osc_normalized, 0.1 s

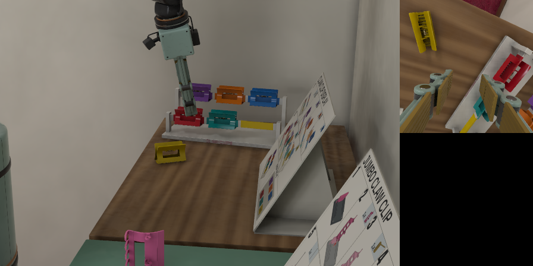R 655 -410 926, 26 -15 -95, 95 23 22, 52. Camera -1140 -656 1386, 95 11 -29, 12 -99 1

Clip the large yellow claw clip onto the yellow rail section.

[-0.088, 0.053, -0.009, -0.070, 0.004, 0.055, 0.41]
